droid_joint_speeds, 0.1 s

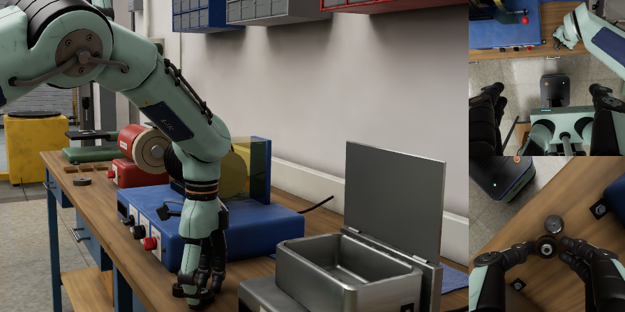R joints -15 62 8 73 -49 67 -25, 676 -1 22, 0 0 -100, 71 71 0, 46, tips 0 -35 177, 15 34 178, -15 34 178. L joints -32 20 -4 72 -57 119 78, 521 108 454, 0 0 -100, 0 -100 0, 152, tips 0 92 177, 15 -91 178, -15 -91 178. Torso joints 524. Camera 326 -810 433, 45 88 -18, 89 -45 1

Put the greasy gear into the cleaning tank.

[0.00, 0.00, 0.00, 0.00, 0.00, 0.00, 0.00, 0.76, 0.000, 0.000, 0.000, 0.000, 0.000, 0.000, 0.000, 0.000, 0.000, 0.00, 0.00, 0.00, 0.00, 0.00, 0.00, 0.00, 0.00, 0.000, 0.000, 0.000, 0.000, 0.000, 0.000, 0.000, 0.000, 0.000, 0.000]
